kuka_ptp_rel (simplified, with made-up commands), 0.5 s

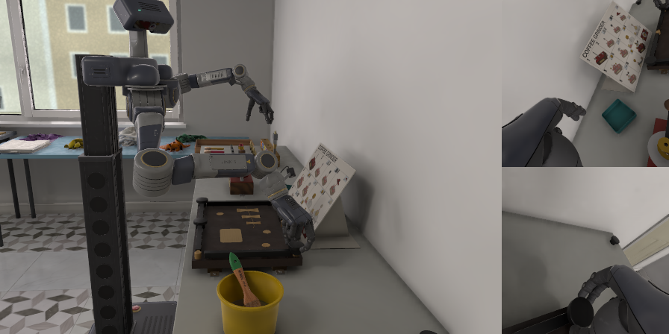R joints 74 64 -93 89 30 -71 70, 509 -441 80, 0 1 -100, 70 -71 0, 36, tips 15 20 124, 24 71 125, 6 71 125, -10 43 56, -22 42 51. L joints 77 97 -78 88 114 -69 -30, 490 340 309, 0 0 -100, -76 65 0, 96, tips 15 12 123, 24 -106 124, 6 -107 125, -10 -41 66, -22 -39 60. Torso joints 607. Base. Camera 279 -1375 555, 10 96 -26, 99 -10 2

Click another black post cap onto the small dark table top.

R: PTP_REL {A1 -0.03, A2 -1.09, A3 -1.08, A4 -1.07, A5 -1.23, A6 1.39, A7 0.52}
R: GRIP(20.6)
R: SET_thumb({thumb_x 0.3, thumb_y 10.5, thumb_z -5.9})
R: SET_index({index_x -0.5, index_y -5.0, index_z -2.1})
R: SET_middle({middle_x -0.6, middle_y -4.9, middle_z -2.0})
L: PTP_REL {A1 -0.05, A2 -0.02, A3 -0.05, A4 0.00, A5 -0.05, A6 0.05, A7 0.03}
